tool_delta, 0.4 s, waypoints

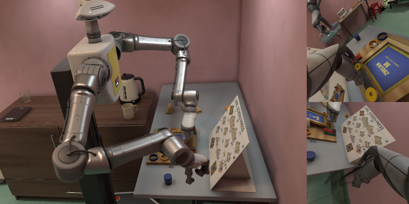R 89 770 816, 0 100 0, 76 0 65, 17, tips 16 27 122, 17 75 123, 7 47 80, -11 43 71. L 88 847 1193, -1 100 1, 26 -1 97, 16, tips 16 -28 122, 18 -74 124, 7 -47 80, -11 -44 71. Base. Camera 922, -5 45 89, 99 11 0

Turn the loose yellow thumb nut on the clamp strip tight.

R499499500t501501500i500500500m500500500r500500500 L499499500501499500499t500500500i500500500m500500500r500500500 B500500500
